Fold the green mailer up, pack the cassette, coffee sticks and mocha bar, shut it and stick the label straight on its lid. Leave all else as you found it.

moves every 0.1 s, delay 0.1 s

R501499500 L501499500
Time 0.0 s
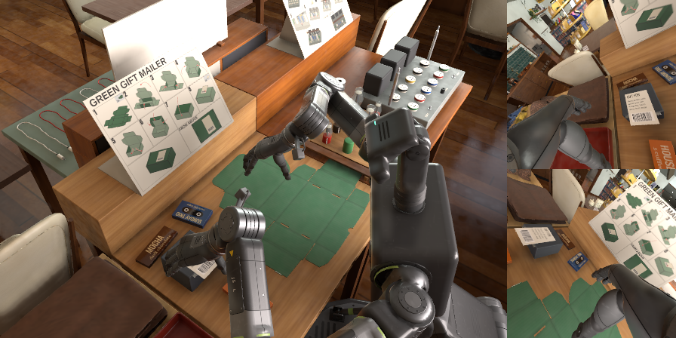C544 R505720473500600500402500518096t515488623i521606624m504606625r487607622l472604602e550695541 L465712391500600500598500482096t515512623i521394624m504394625r487393622l472396602e504693315

R502495500e498502499 L502495500e499502503
R502487499500500501500e496502496 L503486500500500501500e497505507
R502477499e495499493 L503476499e497503511
R502472499e495495491 L502471499e498500513
R502472500e497493491 L501472499e499497514
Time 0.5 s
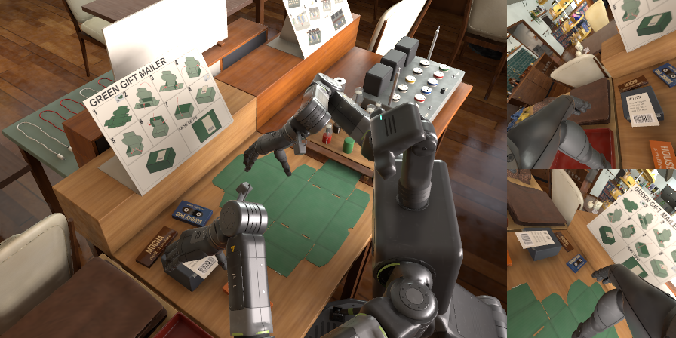C544 R505714472499600500402499518096t515488623i521606624m504606625r487607622l472604602e549696539 L466706391499600500598501482096t515512623i521394624m504394625r487393622l472396602e503694317

R501477500e498494492 L500477500e500497513
R499483500e500496493 L499484500e501499512
R498492500500500499500e500502493 L499493501500500499500e502505510
Re499505496 Le501507507
L500501500
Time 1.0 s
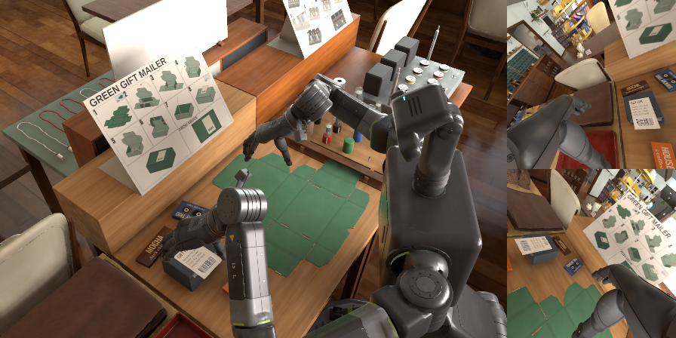C544 R505705473500600500402500518096t515488623i521606624m504606625r487607622l472604602e549693536 L465698391500600500598500482096t515512623i521394624m504394625r487393622l472396602e503694323

hold
hold
hold
B498500499
B492501494
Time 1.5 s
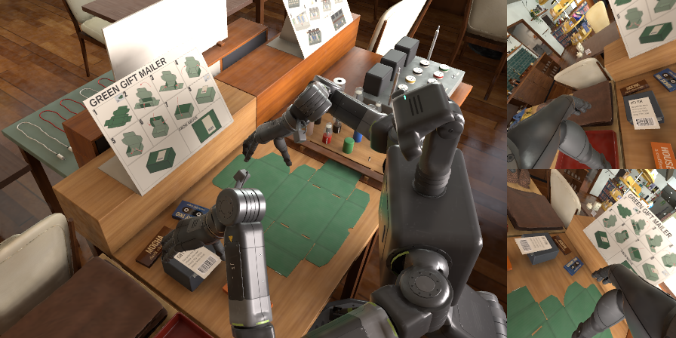C544 R505706473500600500402500518096t515488623i521606624m504606625r487607622l472604602e548694535 L465699391500600500598500482096t515512623i521394624m504394625r487393622l472396602e503695323

B481503486
B470505477
B460507470
B451508464
R502499499 B443510459
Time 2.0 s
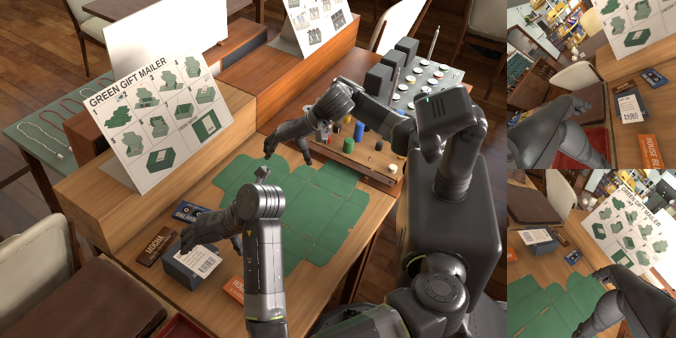C544 R522706474500600500403500525096t515488623i521606624m504606625r487607622l472604602e566694534 L477698396500600500597500475096t515512623i521394624m504394625r487393622l472396602e508695325

B437511454
B433513450
B430513448
B429514447
B430513448
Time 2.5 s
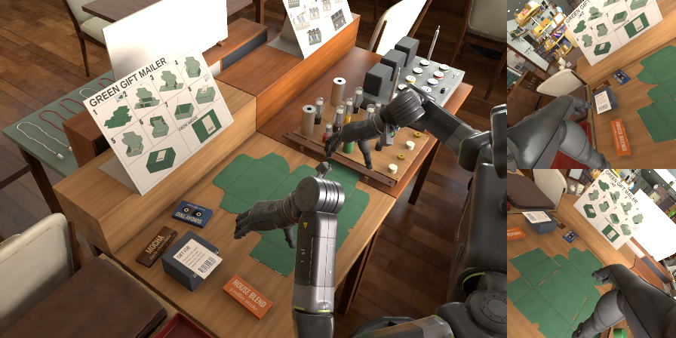C544 R566706473500600500409500541096t515488623i521606624m504606625r487607622l472604602e617694525 L507699404500600500591500459096t515512623i521394624m504394625r487393622l472396602e525695328

B434512451
B437511453
B443510458
B450509463
B460507470
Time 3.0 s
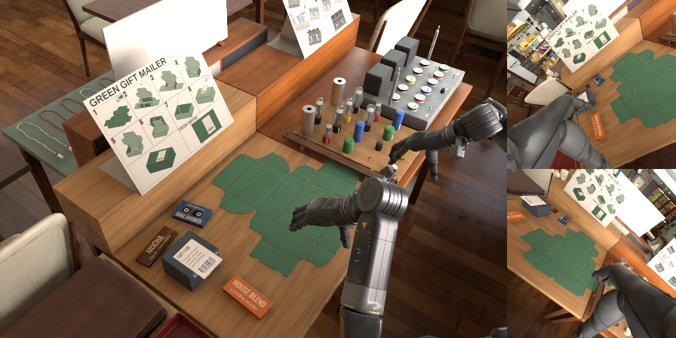C544 R607706464500600500417500555096t515488623i521606624m504606625r487607622l472604602e667694506 L537698405500600500583500445096t515512623i521394624m504394625r487393622l472396602e543695328

B470505477
B480503485
B491502494
hold
hold
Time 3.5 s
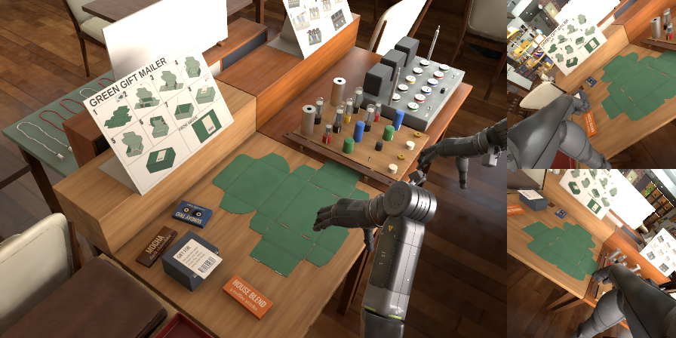C544 R621706459500600500420500560096t515488623i521606624m504606625r487607622l472604602e687694495 L548698404500600500580500440096t515512623i521394624m504394625r487393622l472396602e551695327

hold
hold
hold
hold
hold
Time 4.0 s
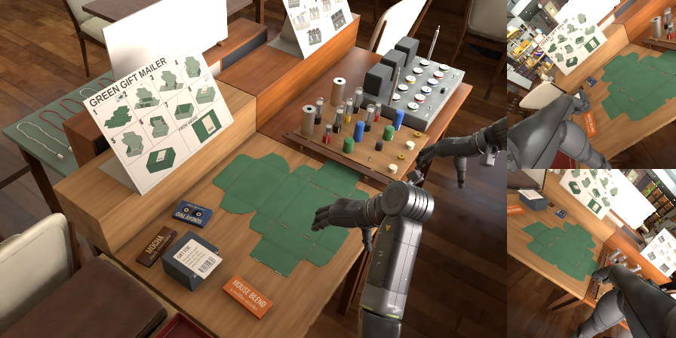C544 R620706459500600500420500560096t515488623i521606624m504606625r487607622l472604602e687694496 L548698405500600500580500440096t515512623i521394624m504394625r487393622l472396602e550695327

hold
Lt503498501i500498499
Lt530479502i501490496m500493499r500498499
Lt555449491i503474485m500482496r499488496l498497498
Lt555422471i505467477m500468489r497480491l494491493
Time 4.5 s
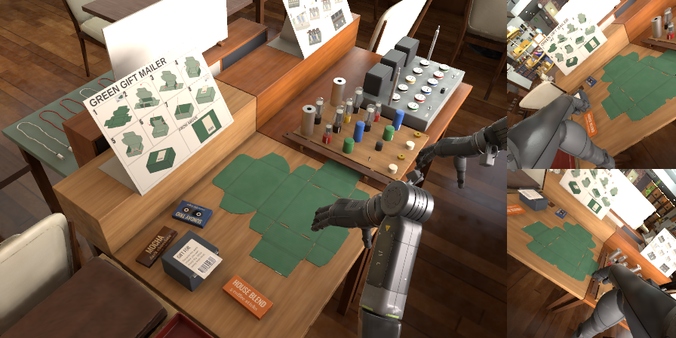C544 R620706459500600500420500560096t515488623i521606624m504606625r487607622l472604602e687694495 L547699405500600500580500440096t533502625i521390623m504390625r487392621l472396602e550695327

Lt521411454i505472477m500463480r496468480l490485487
Lt490432460i503482483m500476485r496476482l490483483
Li501492491m500489491l493489488
Lt485486493m501494494r499494493
Lt492495498i500499499l499496495
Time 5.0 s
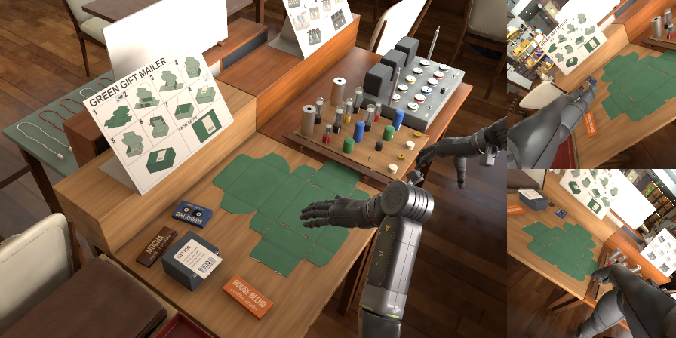C544 R620706459500600500420500560096t515488623i521606624m504606625r487607622l472604602e687694495 L547699405500600500580500440031t562401577i526358600m504351606r483358600l461380589e550695327

Rt504502501i500502499 Lt494497499i500499499l499497497
Rt531521502i501510496m500507499r500502499 Lt496498499m500499499
Rt555551491i503526485m500518496r499512496l498504498 Li500499498l499498497
Rt555578471i505533477m500531489r497520491l494509493 Lt500499499l500498497
Rt520589454i505528477m500537480r496532480l490515487 Ll500499499
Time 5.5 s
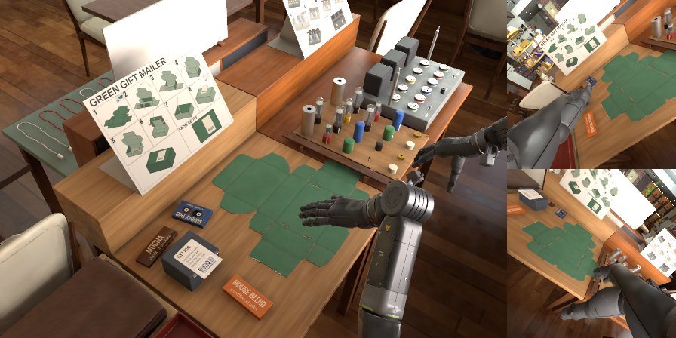C544 R620706459500600500420500560086t559519622i523622617m504619623r487614619l471606601e687694495 L547699405500600500580500440029t555396575i526359600m505346602r482355597l460377586e551695327

Rt490568460i503518483m501524485r496524482l490515485 Li500499499
Rt479538477i501508491m501512490 Li500499499l500501501
Rt485515492m500506494r499506493 Lt501500500
Rt491506498i500501499 Li501499498
R496505505499499499500i500501499e506499501 L499506503499501499500i501498497e500498499
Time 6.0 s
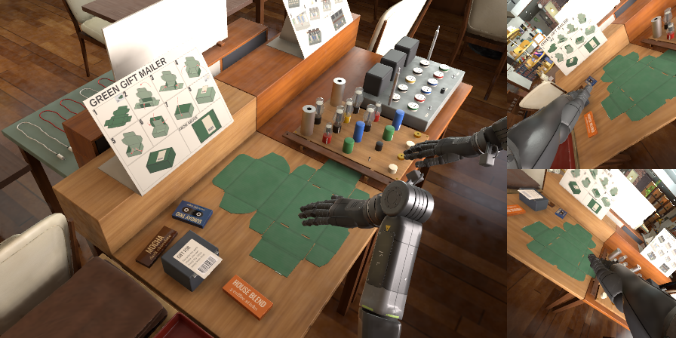C544 R620706459500600500420500560030t560601576i526641600m504652603r482643599l461620589e687694495 L547699405500600500580500440029t556396574i526359600m505346602r482355597l460377586e550695327

R486517518498497496500t497502499e514495502 L494521512497502497500e500494498
R476529531496496493500i500501498e516497502 L489534520495503494500t499500500e500495501
R471534538496495492500t501500499e508504501 L487540524494504493500e500502508
R470535538495495493500e499511499 L487542524494504493500
R470535537496494493500t501500500i500501499 L487542524494504493500
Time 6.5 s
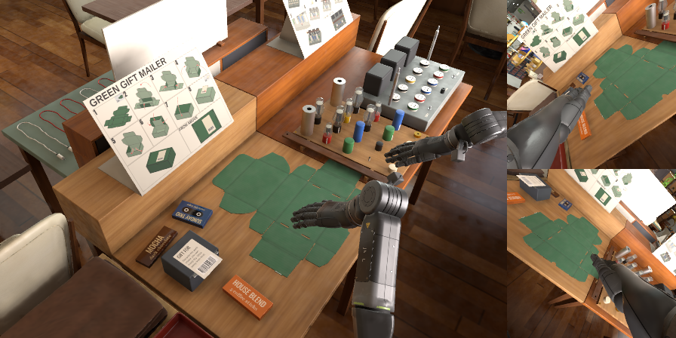C544 R611717470510599495417511555028t556604574i526640601m504653602r482644597l460620589e691694496 L543711412508599493577489437029t555396574i527357597m505346602r483355597l460377585e550694328

R471534537496495493500t499500500i500501499 L487541524494504494500
R470535537496495493500 L487541524494504494500
R470535537496495493500t501500500i500501498 L487542525494504494500
R469536537496494493500i501502497 L486541525495504493500
R469535537496494493500t498501500 L486541525495504493500
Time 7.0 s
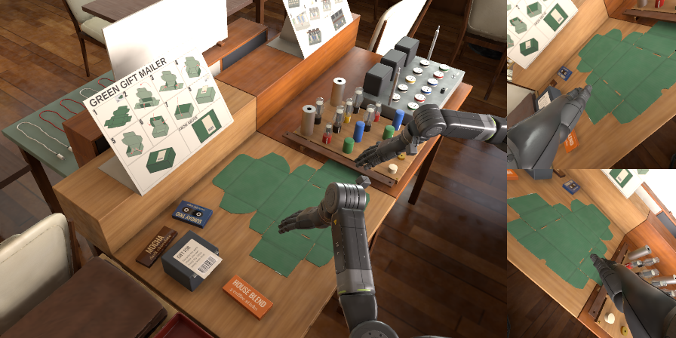C544 R597734488523597489415526547029t557603574i526641600m504653602r482644597l460620589e683700494 L537732424519596481570473434029t556396574i527357597m505346602r483355597l460377585e552700339

R468535537496494493500t498501500 L486540524495503494500
R469534535496495493500 L488540521495503495500
R472534532497496494500 L490538518496503496500
R479532524498497496500t501500500 L492534513497502497500
R489531512 L496529507
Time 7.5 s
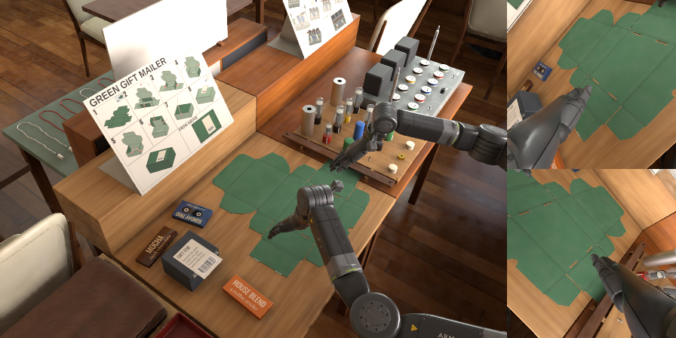C544 R582751505536592484416539537029t556604574i527643597m504653602r482644597l460620589e664703487 L531751434527592472563461433029t556396574i527357597m505346602r483355597l460377585e558705355

R497527503500499500500 L501525501
R504521497501499500500t499500500 L504518497
R505513496t498501500 L505511497
L503505497500500500500
Rt500501500
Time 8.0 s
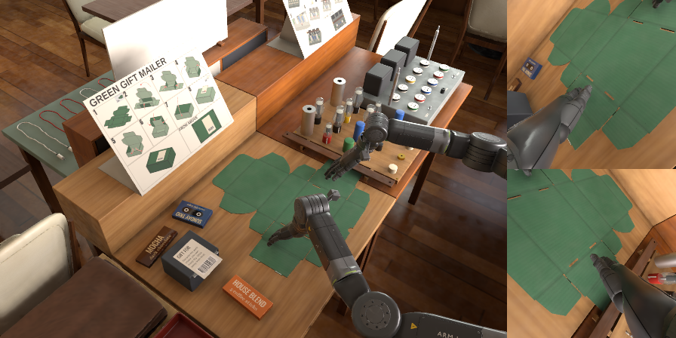C544 R582761507537592485415540536030t556604574i527643597m504655600r482644597l460620589e659707484 L531761435527592471563460433030t556396574i527357597m504345600r483355597l460377585e560709358

Rt499500500
Rt501500500m501498503 Lm500502503
R501501498 L501501498m500503503
R498501492t501500500m501497503 L499501491
R494501485499499499500 L498501482499499499500
R492501479499498498500t499500500 L497501475499498499500m500503504
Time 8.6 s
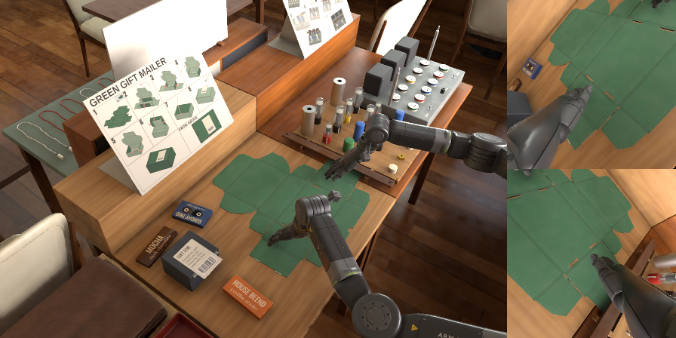C544 R581761506536592485415539536030t557604574i527643597m503654601r482644597l460620588e660707484 L531761434527592472563461433030t556396574i527357597m505345600r483355597l460377585e560710357

R491501476499497498500t501500500 L497501473499497499500
R491501476499497498500t499500500m504498503 L496500474m499504505
R492501477499497499500m505497503 L497500475499498498500
R495501483m506497504 L498501482498498498500
Rl500502497 Lm498504504
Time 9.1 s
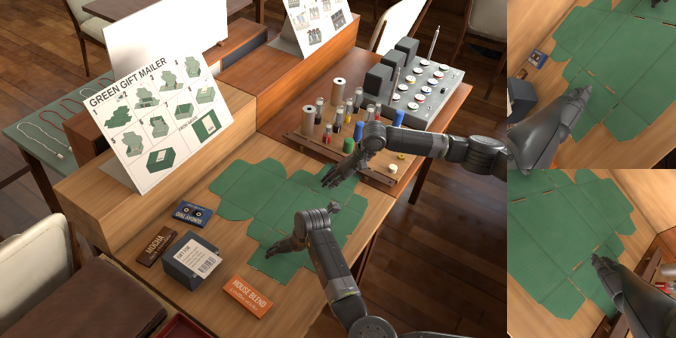C544 R577761497536592487414539534030t556604574i527643597m502654601r482644597l460621588e658708482 L529761423527592473565462434030t556396574i527357597m505345601r483355597l460377585e557712346

R500501496498499498500m505497504 Lm498505505
L501501498
Lm498505506
Rm505497504 Lm498505506
R500501496 L501501496m497506506
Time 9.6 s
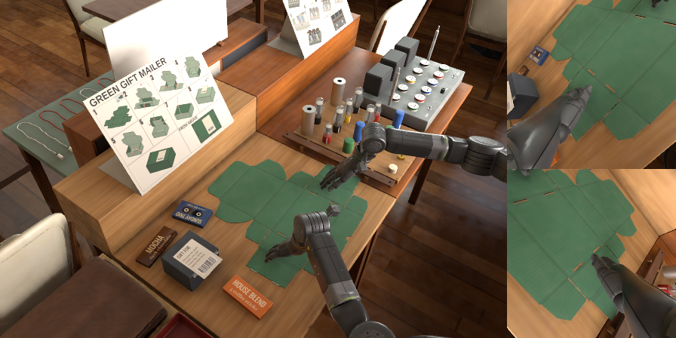C544 R576761496536592487414538534030t556604574i527643597m504654602r482644597l461620588e657709482 L529761422527592473565461435030t556396574i527357597m505345600r483355597l460377585e556713344

R498501492498498498500 L501501491499498498500m497506506
R497501489498497498500m505494506 L501501487
R496501487499496498500m504493506 L501501484499497498500m498506506
R497502489m504494505 L502501487m498505505
R499502492m503498501 L502502491498498499500
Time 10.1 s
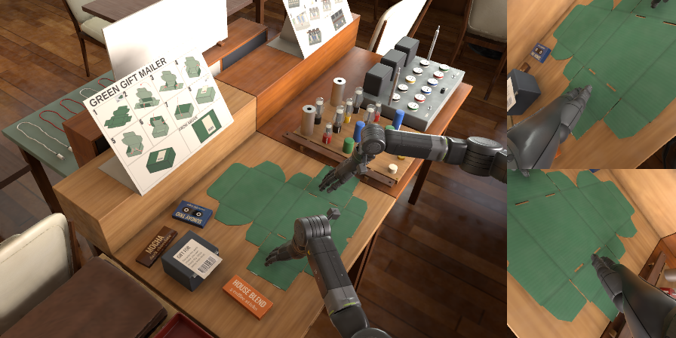C544 R575761493536592488413538532029t556604574i527643597m505652604r482644597l461620588e656709481 L529761418528592474566461436029t556396574i527357597m503348602r483355597l460377585e556713340

Rm503499501 L501502496m499504505
Rm503498502 Lm500504505
hold
R502501497m502498502 L502502497
R510501490 L511502490
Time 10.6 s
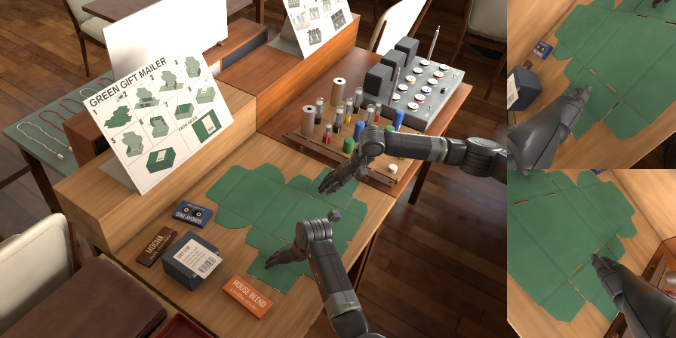C544 R575761492536592488413538531029t556604574i527643597m505652603r482644597l461620588e656709481 L529761417528592474567462437029t556396574i527357597m504348603r483355597l460377585e555713339

R521501482e520504511 L522502481m499504504
R530501476 L531501475
R533501474 L534501473m501504505
R532501474498499498500m500497503 L533501474e500503474
R531501475m500497504 L532501474m502504504e501501475
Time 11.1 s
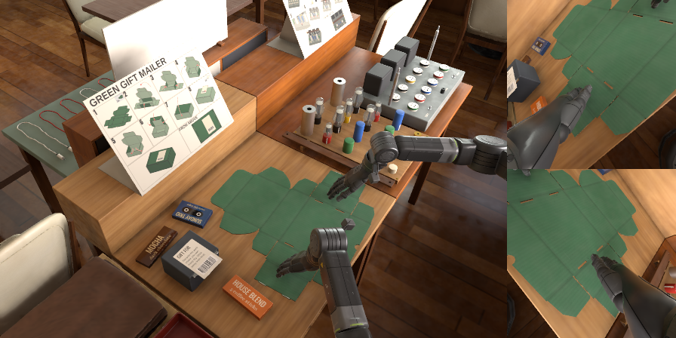C544 R584761485536592488413538530029t556604574i527643597m507653601r482644597l461621588e666711486 L539761409527593474568462437029t556396574i527357597m503347602r483355597l460377585e555716329

R531501475m499497504 L532501474m502503504e501501476
R532501475 L532501474498499497500m501503504
R532501475m499497504 L532501474m501504504
R531500476499499498500 L531500475
R522501483 L522501482
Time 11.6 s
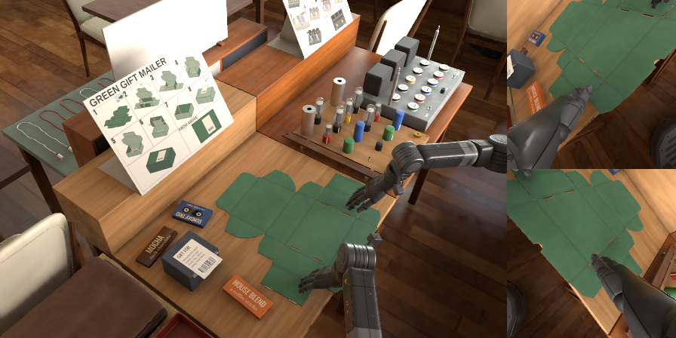C544 R598761473536592488413538530030t556604574i527643597m505655601r482644597l461621588e678714490 L553761398528592474568461438030t556396574i527357597m505345601r483355597l460377585e556717316

L511501491m499505505
R503501498
hold
hold
R511501491499501498500 L509501491499501498500
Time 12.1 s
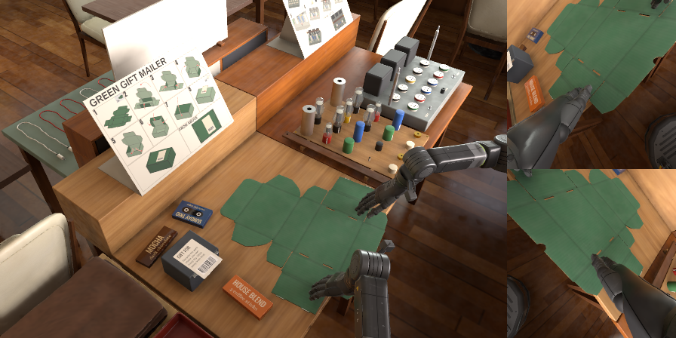C544 R603761469537592488412539529030t556604574i527643597m505654601r482644597l461621588e682714490 L559761394529592474568461438029t556396574i527357597m505347602r483355597l460377585e557717313

R520501483499502498500 L516502485m499504505
R527501478499503498500 L520501481498502499500
R528501477499503498500m500495505 L521501481498502499500m499505506
R528501478499503498500m500495506e515499502 L521501481498503498500
R526501480m500495505 L520501482m499505505
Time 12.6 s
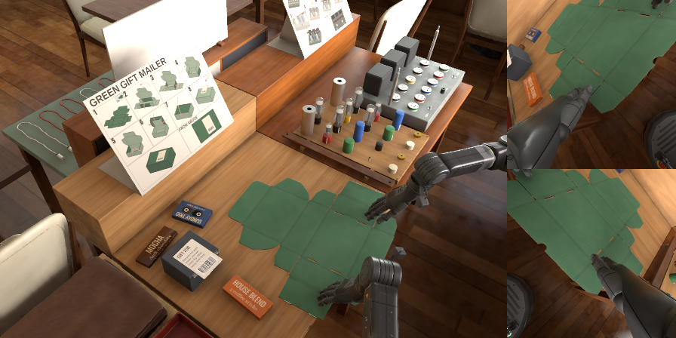C544 R611761463536592487413538531030t556604574i527643597m505655601r482644597l461621588e688715491 L565761389527592473566462436030t556396574i527357597m504346602r483355597l460377585e558717308

R518501486499502498500m500495506 L514501487498502498500
R509501493m499495505
Lm500505505
Rl499502497
hold
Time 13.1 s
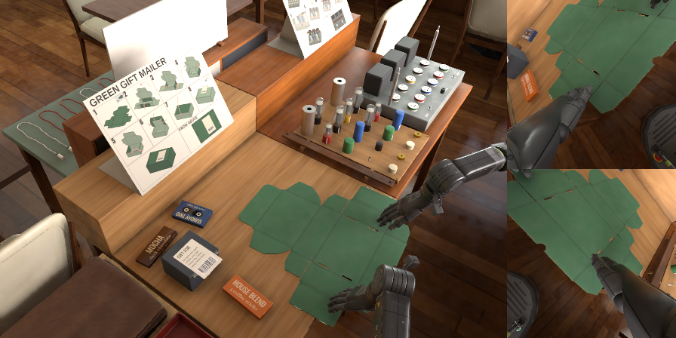C544 R618761457536592486414538533030t556604574i527643597m505654601r482644597l460621587e692715492 L570761384527592472564461434030t556396574i527357597m504346601r483355597l460377585e559717304

R501498500m499495505 L500498499
R499492501l500502497 L498492501m500505506
R498486502m499495505 L497486501m500505506
R498480502 L498480501
R493487493501498505500m500503498 L488485503504502501500m500497497
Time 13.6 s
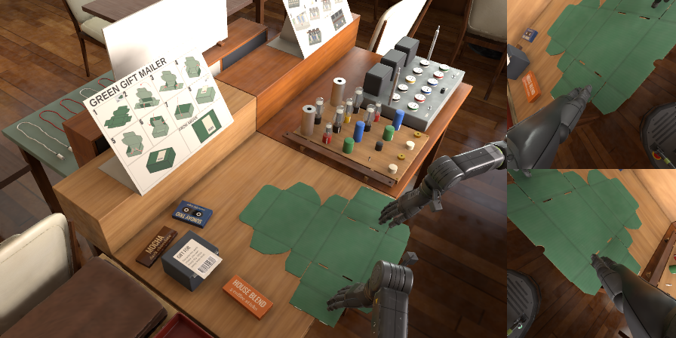C544 R617758458537592486415540533027t556604574i527643597m504649606r482644597l461621588e691714492 L569758384528592471564460435027t556396574i527357597m504351607r483355597l460377585e558716305

R484503479504493517500m500504496 L468498508512507504500m500496495
R474520468506490526500m500504496 L449513512518512507500m500496495
R468527464507488530500 L441519515520514508500e508500475
R463529464507488531500 L438520517521515509500
R460529465506488532500 L437521520522514509500
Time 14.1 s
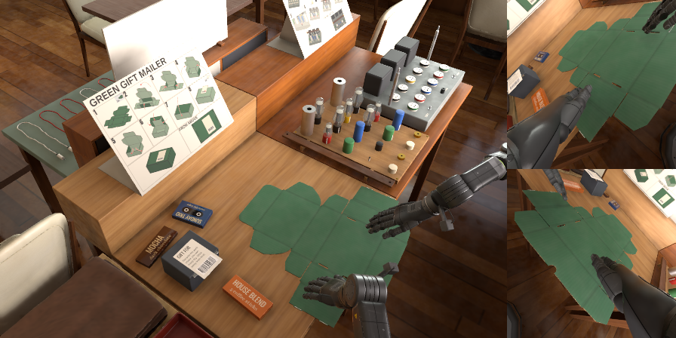C544 R606763447507600496403508523029t556604574i527643597m504653602r482644597l461621588e691720490 L550760390517598489555481419029t556396574i527357597m504347602r483355597l460377585e560715298

R457528466506488532500e500541477 L437520522522514509500
R454528467506488532500e497543472 L437520524522514509500
R462522473506491526500e497536474 L438518524522513509500
R479513484503495515500 L440518524521512509500
R494503495501498506500 L448515522518511508500
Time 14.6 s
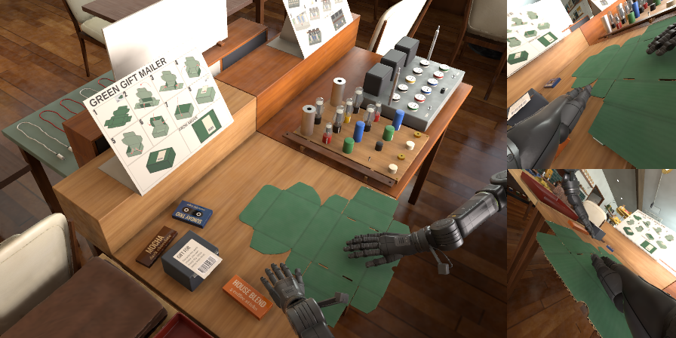C544 R584775432461592502408461505029t556604574i527643597m504654602r482644597l461621588e690739479 L519770402506598521534517408029t556396574i527357597m504347602r483355597l460377585e561720300

L468510515511507506500
hold
hold
hold
hold
